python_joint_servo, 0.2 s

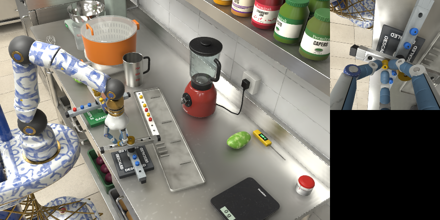R joints 26 3 -14 115 0 62 -19, 337 -226 147, 0 -1 -100, 94 -35 0, 15, tips 0 -15 147, 14 8 147, -14 8 147. Torso joints 522. Base. Camera 27 -1113 1107, 38 65 -65, 87 -49 2
arm.servo_j([0.450, 0.052, -0.238, 2.005, 0.007, 1.084, -0.329])
arm.gripper.move(0.015)
arm.move_thumb(0.000, -0.015, 0.147)
arm.move_index(0.014, 0.008, 0.147)
arm.move_middle(-0.014, 0.008, 0.147)
torso.move(0.522)
base.move(0.000, 0.000, 0.000)

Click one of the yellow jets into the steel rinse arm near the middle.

arm.servo_j([0.451, 0.057, -0.239, 2.006, 0.008, 1.077, -0.332])
arm.gripper.move(0.005)
arm.move_thumb(0.000, -0.009, 0.147)
arm.move_index(0.009, 0.005, 0.147)
arm.move_middle(-0.009, 0.005, 0.147)
